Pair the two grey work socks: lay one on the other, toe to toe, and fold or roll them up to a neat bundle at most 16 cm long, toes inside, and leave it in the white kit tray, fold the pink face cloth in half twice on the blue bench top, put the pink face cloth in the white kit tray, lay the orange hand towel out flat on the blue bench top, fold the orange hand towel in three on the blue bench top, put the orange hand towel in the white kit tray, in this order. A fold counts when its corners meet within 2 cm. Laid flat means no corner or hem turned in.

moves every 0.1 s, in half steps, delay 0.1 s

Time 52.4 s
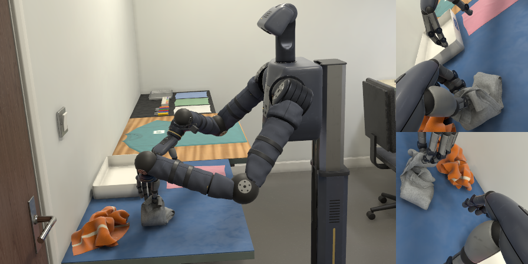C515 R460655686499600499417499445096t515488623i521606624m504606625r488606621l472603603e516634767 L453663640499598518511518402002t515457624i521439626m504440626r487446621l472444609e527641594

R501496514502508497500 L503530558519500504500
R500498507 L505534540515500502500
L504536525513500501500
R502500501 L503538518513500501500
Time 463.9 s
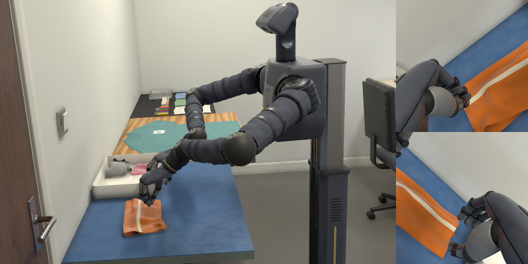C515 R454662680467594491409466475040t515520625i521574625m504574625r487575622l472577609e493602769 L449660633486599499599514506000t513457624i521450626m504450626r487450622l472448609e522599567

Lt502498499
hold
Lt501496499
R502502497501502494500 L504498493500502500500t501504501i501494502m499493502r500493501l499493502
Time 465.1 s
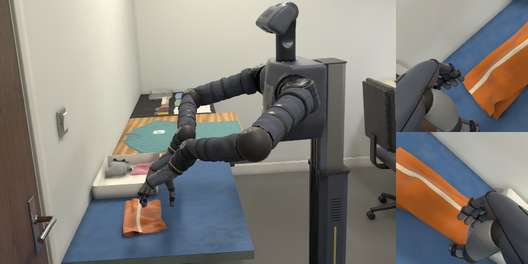C515 R458669671506600494401505487040t515520625i521574625m504574625r487575622l472577609e488602755 L459660622491600501599509494076t515499625i521408625m504408625r488408621l472407608e534594556

R505530475499506478500 L518504490
R504530486498504487500 L513504494499502497500
R501530494500502493500 L509502496
R501530498e502510492 L505500499
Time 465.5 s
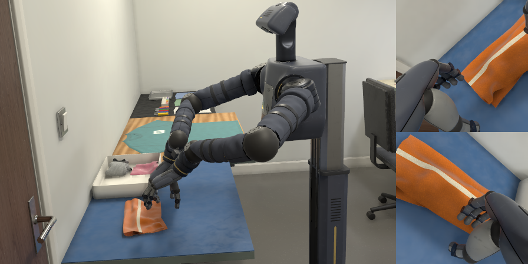C515 R459676666521598493402520491040t515520625i521574625m504574625r487575622l472577609e488606750 L462661620493600501599507492076t515498625i521408625m504407625r488407621l472406608e537593554

R502530501e503510495 L505502499
R500518500e502508497
R500506500e500502500
hold
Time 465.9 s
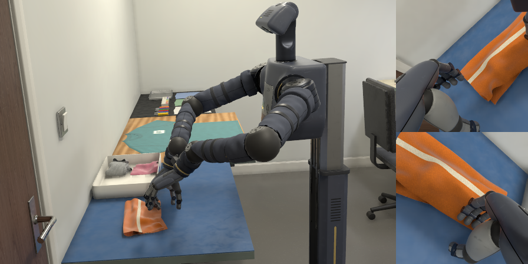C515 R459681666521597493403521491040t515520625i521574625m504574625r487575622l472577609e488607749 L463662620493600501599507492076t515498625i521408625m504407625r488407621l472406608e537593554

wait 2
R500500500
R501502498
hold
R502502501
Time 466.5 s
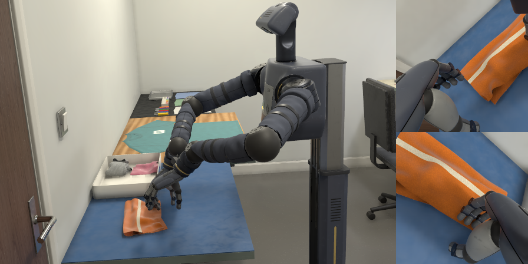C515 R459681666521598493403521491040t515520625i521574625m504574625r487575622l472577609e488607749 L463662620493600501599507492076t515498625i521408625m504407625r488407621l472406608e537593554

hold
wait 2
R505500499
R517502498
R527502497
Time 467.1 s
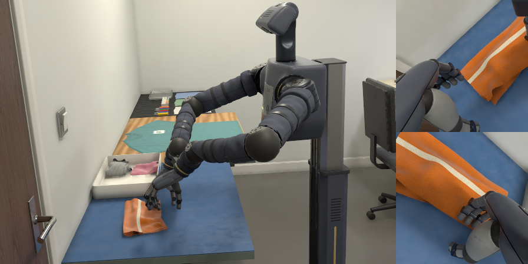C515 R460681666521598493403520491040t515520625i521574625m504574625r487575622l472577609e489608749 L463662620493600501599507492076t515498625i521408625m504407625r488407621l472406608e537593554

R532500498
R532498498
R532500498
R532502498
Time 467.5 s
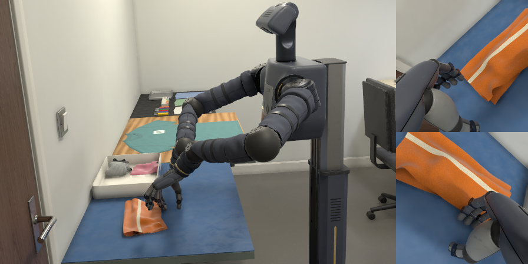C515 R467681665521598493403520491040t515520625i521574625m504574625r487575622l472577609e489609749 L463662620493600501599507492076t515498625i521408625m504407625r488407621l472406608e537593554

R532504498
R532506498
R533504496
R527502497
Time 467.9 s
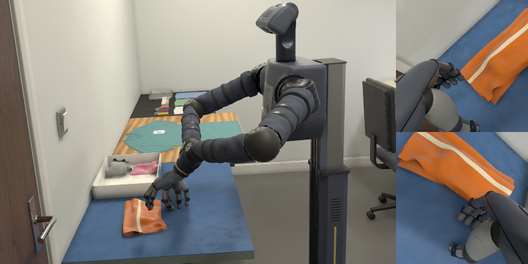C515 R474682665521598493402520491040t515520625i521574625m504574625r487575622l472577609e490611749 L463662620493600501599507492076t515498625i521408625m504407625r488407621l472406608e537593554

R515502497
hold
Rm500501501
hold
R500494500501500503500t500493500i500506500m500508501r500507500l500505500
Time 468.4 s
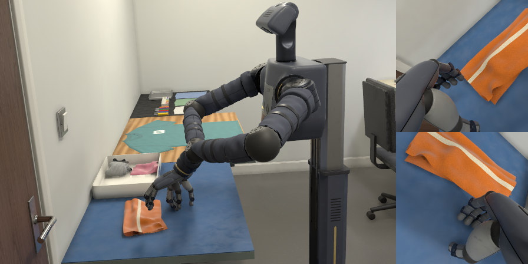C515 R476682664521598493402520491040t515520625i521574625m504574625r487575622l472577609e490612749 L463662620493600501599507492076t515498625i521408625m504407625r488407621l472406608e537593554

R499482502502498508500t500485500i500515500m501519500r500514500l501511500
R494470503503498515500t500483500i500517500m500519500r500516500l501514499
R483460509504498521500m500512500r500512500
R469458517506498522500m500503500l500504499
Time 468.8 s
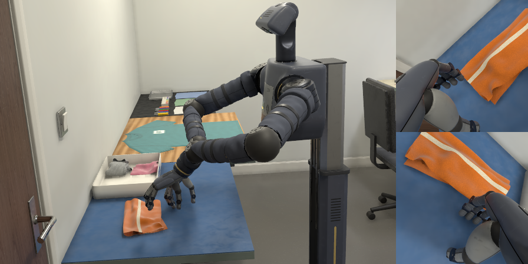C515 R475677665512599495401512490071t515505625i521590625m504592626r487589622l473590609e489609750 L463662620493600501599507492076t515498625i521408625m504407625r488407621l472406608e537593554

R451462525506496517500l499503499
R439468529504496514500e492464525
R443474527503496511500
R460482521502498508500
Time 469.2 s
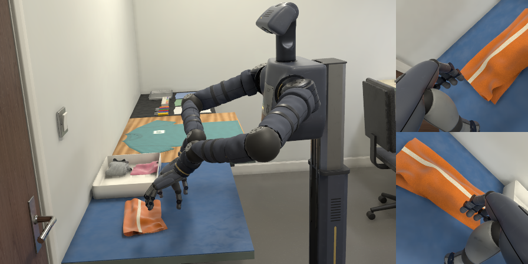C515 R464669671499600499401499488076t515502625i521592625m504593626r487593622l472594607e488602754 L463662620493600501599507492076t515498625i521408625m504407625r488407621l472406608e537593554

R481490509
hold
hold
hold
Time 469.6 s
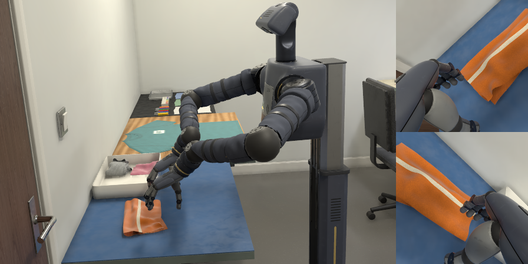C515 R460668672497600500401497487076t515502625i521592625m504593626r487593622l472594607e488602755 L463662620493600501599507492076t515498625i521408625m504407625r488407621l472406608e537593554

R503512495500500493500
R504526489497502485500
R503534483498504480500
R503536483498504480500
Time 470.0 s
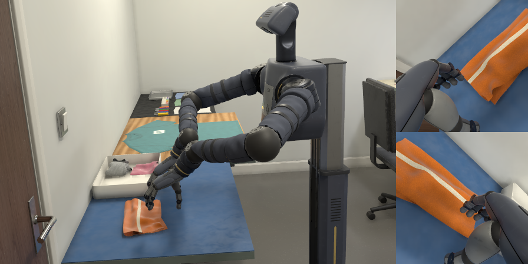C515 R461673670507600498401506489076t515502625i521592625m504593626r487593622l472594607e488604753 L463662620493600501599507492076t515498625i521408625m504407625r488407621l472406608e537593554

R503534488499504486500
R501530494500502493500
R501528498499500497500e502508492
R501526503
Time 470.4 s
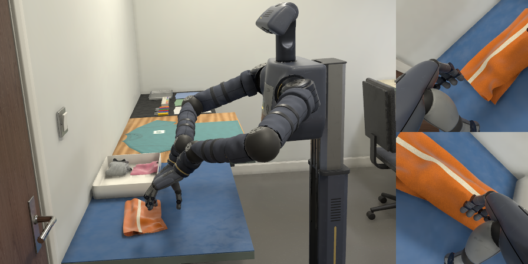C515 R461679668514599498401514490076t515502625i521592625m504593626r487593622l472594607e488607750 L463662620493600501599507492076t515498625i521408625m504407625r488407621l472406608e537593554

R502516501
R500506500
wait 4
R502504501
hold
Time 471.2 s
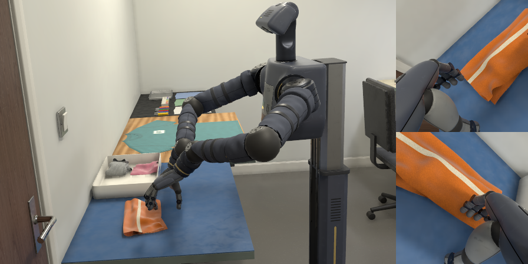C515 R461681669513599498401513490076t515502625i521592625m504592625r487593622l472594607e489608750 L463662620493600501599507492076t515498625i521408625m504407625r488407621l472406608e537593554

hold
Rm499500500
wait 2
R503504499
R513504498
R524504498
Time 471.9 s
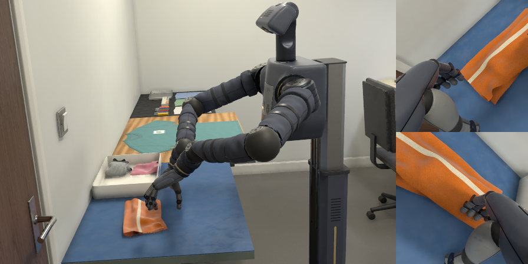C515 R461682668513599498401513490076t515502625i521592625m503593625r487593622l472594607e489608750 L463662620493600501599507492076t515498625i521408625m504407625r488407621l472406608e537593554

R531502499m501499501
R533502499
R532502498
R532502498
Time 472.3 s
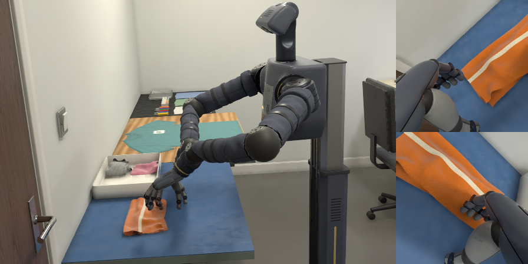C515 R468681668513599498401513490076t515502625i521592625m504593625r487593622l472594607e490610750 L463662620493600501599507492076t515498625i521408625m504407625r488407621l472406608e537593554

R532502498
R532502498
R532502498m500498500
R530502497
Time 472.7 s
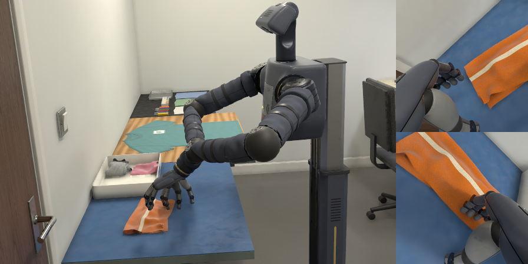C515 R474681667513599498401513490076t515502625i521592625m504593625r487593622l472594607e490612750 L463662620493600501599507492076t515498625i521408625m504407625r488407621l472406608e537593554

R520502498
R509502501
hold
hold
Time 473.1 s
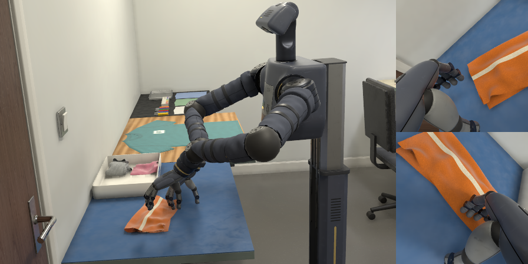C515 R478682667513599498401513490076t515502625i521592625m504592625r487593622l472594607e491612750 L463662620493600501599507492076t515498625i521408625m504407625r488407621l472406608e537593554

R499496502501502498500 L498508508500506496500
R498488503501504498500 L494520518500510488500
R495480504499504497500m500501500 L490530524498514480500
R493478508499506497500 L488538528498518476500
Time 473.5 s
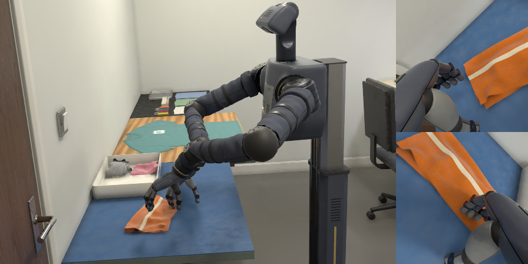C515 R478680667514599498401514492075t515502625i521592625m504591625r487593622l472594607e490611750 L463665622499600501599501487076t515498625i521408625m504407625r488407621l472406608e533593557

R485482517500514500500 L490544524500518479500
R478492526500520500500 L495548516501514487500
R482504522500518500500 L499544506500510493500
R490514513500510500500e501502503 L501538503
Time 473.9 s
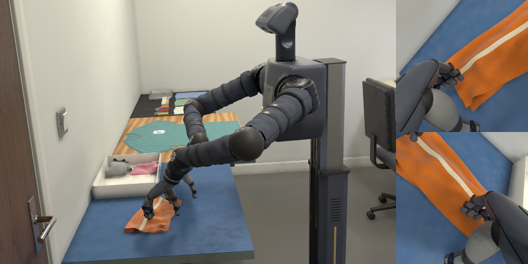C515 R474677671515599496401515503076t515502625i521592625m504592625r487593622l472594607e491611753 L461675627513599500596487475076t515498625i521408625m504407625r488407621l472406608e526596562

R496522507 L501532503501502498500
R499524502500502500500 L500526500
R500516500 L501516498
hold
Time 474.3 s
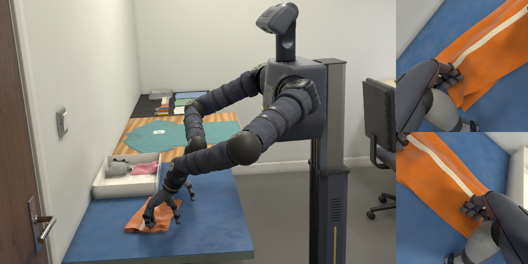C515 R473681672514599495401515507076t515502625i521592625m504592625r487593622l472594607e491612752 L461681627515599500595486473076t515498625i521408625m504407625r488407621l472406608e526599563

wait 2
R502504501
L500502500m501501501
Rm500501501 L500504500
hold
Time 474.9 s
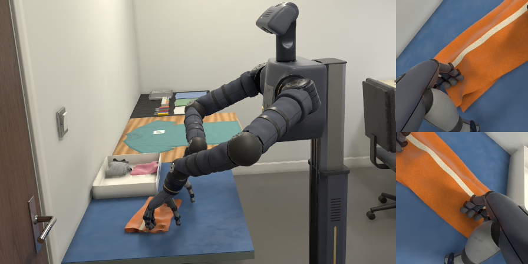C515 R473681672514599495401514507076t515502625i521592625m504592625r487593622l472594607e491613752 L461681627514599500595486473075t515498625i521408625m504408625r488407621l472406608e526599563

R502506501 L500504500500500500500
R502506501501500498500
Rm499502500
Lm500499500
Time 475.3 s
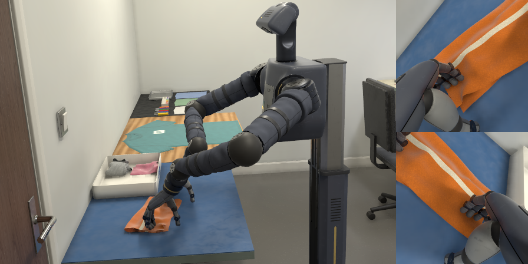C515 R473681672514599496401514507076t515502625i521592625m504592625r487593622l472594607e491613752 L461681627513599500595487473075t515498625i521408625m504408625r488407621l472406608e526599563

L502504501
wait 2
R502506501 L504504500
R512506503499496497500m500501501 L518504501501496498500
R523504504499492497500 L536504502499492497500
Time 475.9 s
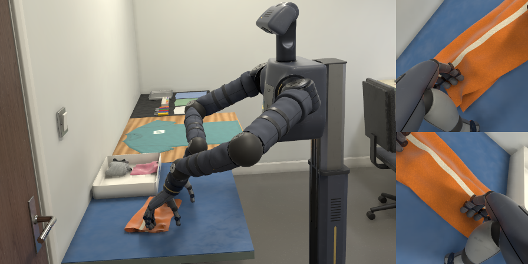C515 R474681672514599496401514505077t515502625i521593625m504593625r487593622l472594607e491613753 L463681627513599500596487474076t515498625i521408625m504407625r488407621l472406608e527599563

R531504507501492498500 L546502504499492497500
R535504507501492498500 L549502503499492497500
R534504506499492497500 L548502501499492497500
R531504507499490497500m500498501 L549500503501492498500m500501501
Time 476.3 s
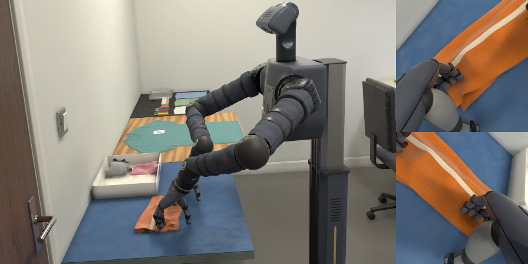C515 R480681674514599497401514499077t515502625i521593625m504595625r487593622l472594607e492613755 L473681628514599501597486480076t515498625i521408625m504407625r488407621l472406608e532601560

R534504506499490497500 L549500503501490498500
R534504506499490497500m500497501 L549500503499490497500m500502500
R533504508501492498500 L549502503499492497500
R534504506501492498500 L546500504500492500500
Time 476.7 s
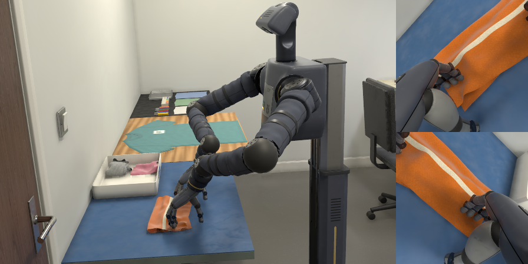C515 R487681675514599498401513493076t515502625i521593625m504593626r487593622l472594607e493614757 L484681629514599502598486487075t515498625i521408625m504408625r488407621l472406608e537603557

R534502506499490497500m500498500 L546500504500492500500
R534502506499490497500 L546500504499492497500m499500500
R531504507499490497500 L545500503499492497500
R527502505501492498500 L540500503500492500500
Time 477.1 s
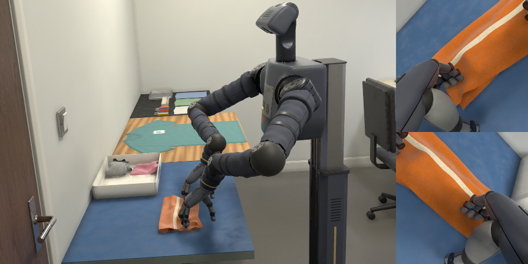C515 R494681676514599498402514485076t515502625i521593625m504592626r487593622l472594607e494615759 L494681629515599502599486493075t515498625i521408625m504408625r488407621l472406608e542605555

R517502503501496498500 L524500502
Lm501499500
R502502501
Rm500500499 L500500500
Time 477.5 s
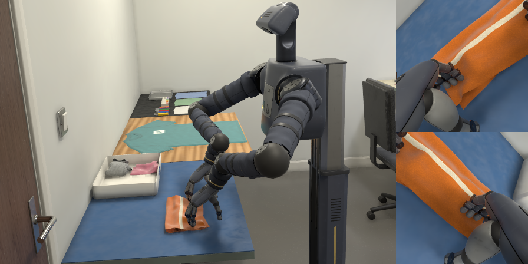C515 R496681677514599499402514484076t515502625i521593625m504591626r487593622l472594607e495616759 L497681629514599503599486495075t515498625i521408625m504408625r488407621l472406608e543605555

hold
L500500500
R498500499m500501500 L498500499
R496500500 L496500500 B499500500
R496500500 L494500499 B497500500
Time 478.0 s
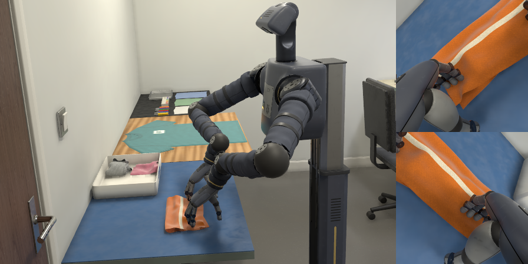C515 R496681677515599499402515484076t515502625i521592625m504592625r487593622l472594607e495616759 L496681629515599503599486495076t515498625i521408625m504407625r488407621l472406608e543605555

R493500500m500501501 L493500500 B496500500
R493500500 L493500500 B496500500
R491502499 L491500499 B495500500
R489502498 L489500498 B494500500
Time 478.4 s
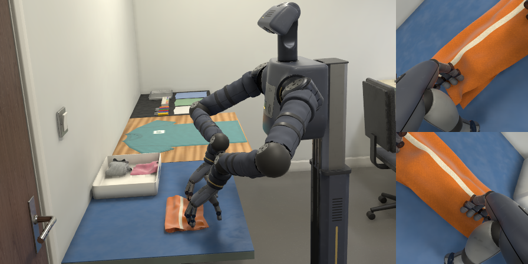C515 R496681677515599499402514484076t515502625i521593625m504592625r487593622l472594607e496615760 L497681629515599503599486495076t515498625i521408625m504407625r488407621l472406608e544605555

R487502499 L488500500 B494500500
R487502499 L487500499 B493500500
R485502498 L483500497m499501500 B492500500
R483502497 L482500499 B491500500
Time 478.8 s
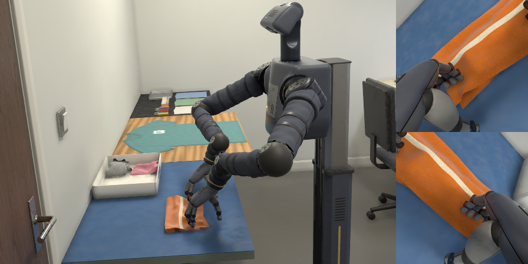C515 R496681677515599499402514484076t515502625i521592625m504592625r487593622l472594607e499615760 L497681629515599503599486495076t515498625i521408625m504407625r488407621l472406608e546605556

R482502499e494490499 L482500499 B491500500
R480502498 L480500498 B490500500
R479502497 L479500497 B489500500
R478502499 L479500497e485490505 B488500500
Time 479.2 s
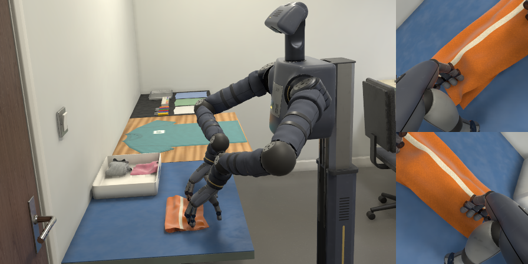C515 R496681677515599499402514484076t515502625i521592625m504592625r487593622l472594607e503613760 L497681629515599503599485495075t515498625i521408625m503408625r488407621l472406608e549605557

R478502499 L478500499m501500500e485492505 B488500500
R476502498m500501500 L476500498 B488500500
R474502497 L474500497 B487500500
R474502497 L471500497 B486500500
